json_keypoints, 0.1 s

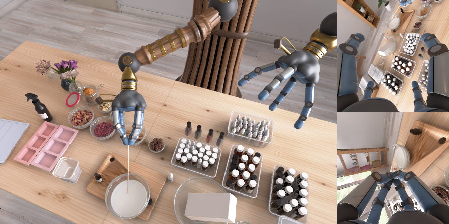R 912 -107 203, 80 31 -52, -60 52 -61, 0, tips 0 -8 179, 10 0 179, -1 10 179, -8 0 178. L 691 306 347, 65 -39 -65, -51 -86 1, 195, tips 0 110 179, 110 0 179, 0 -110 179, -110 0 179. Camera 1246 182 921, -56 -22 -80, -36 93 -1
{"right": {"points": [816.1, -144.6, 264.6, 917.9, -112.6, 208.8, 906.0, -102.2, 196.7], "thumb": [0.0, -7.9, 178.7], "index": [10.0, 0.3, 179.1], "middle": [-0.6, 9.9, 179.1], "ring": [-8.0, -0.2, 178.4]}, "left": {"points": [612.8, 353.2, 425.4, 636.7, 213.3, 348.9, 745.5, 399.2, 346.0], "thumb": [0.0, 109.8, 178.8], "index": [109.9, 0.0, 178.8], "middle": [0.0, -109.9, 178.8], "ring": [-109.9, 0.0, 178.8]}}

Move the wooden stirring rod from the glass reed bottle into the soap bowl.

{"right": {"points": [826.3, -140.7, 238.4, 928.8, -109.4, 183.3, 917.0, -98.8, 171.1], "thumb": [0.0, -2.0, 175.6], "index": [0.1, 0.4, 173.3], "middle": [-0.3, -0.5, 173.2], "ring": [0.1, 0.5, 173.6]}, "left": {"points": [612.8, 353.1, 425.3, 636.8, 213.2, 348.8, 745.5, 399.1, 346.1]}}
